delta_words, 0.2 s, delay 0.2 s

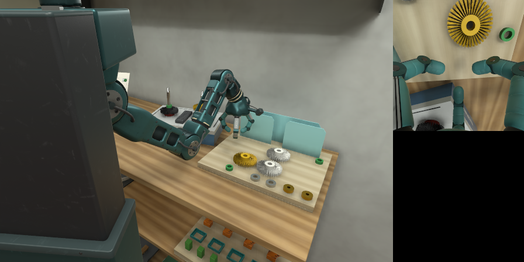R 156 452 860, 0 100 0, -94 0 -35, 47, tips 0 -32 136, 27 16 137, -27 16 137. Base. Camera 1366, 0 45 89, 100 0 0

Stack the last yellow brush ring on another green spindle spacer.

R right 33 down 37 near 55 cw 6t500501500i501500500m500500500 B500500500
